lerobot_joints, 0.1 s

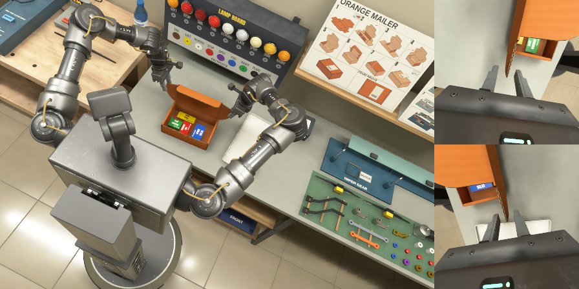R joints 107 27 -125 85 -51 24 -119, 601 -203 174, 1 25 -97, 100 3 1, 30. L joints 108 18 -126 89 -45 21 -104, 590 124 172, 3 -26 -97, -100 -3 -2, 35. Torso joints 761. Base. Camera -244 -242 1369, 48 3 -88, 38 -91 18
{"right_j1.pos": 107.2, "right_j2.pos": 26.5, "right_j3.pos": -124.5, "right_j4.pos": 85.4, "right_j5.pos": -50.6, "right_j6.pos": 24.3, "right_j7.pos": -118.7, "right_grip.pos": 27, "left_j1.pos": 108.2, "left_j2.pos": 18.4, "left_j3.pos": -125.8, "left_j4.pos": 88.9, "left_j5.pos": -44.9, "left_j6.pos": 20.7, "left_j7.pos": -103.9, "left_grip.pos": 32, "t1.pos": 761.5, "forward.pos": 0.0, "left.pos": 0.0, "turn_left.pos": 0.0}

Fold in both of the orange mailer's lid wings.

{"right_j1.pos": 107.2, "right_j2.pos": 26.5, "right_j3.pos": -124.5, "right_j4.pos": 85.3, "right_j5.pos": -50.6, "right_j6.pos": 24.3, "right_j7.pos": -118.6, "right_grip.pos": 0, "left_j1.pos": 108.2, "left_j2.pos": 18.5, "left_j3.pos": -125.8, "left_j4.pos": 88.9, "left_j5.pos": -44.9, "left_j6.pos": 20.7, "left_j7.pos": -104.0, "left_grip.pos": 0, "t1.pos": 761.5, "forward.pos": 0.0, "left.pos": 0.0, "turn_left.pos": 0.0}
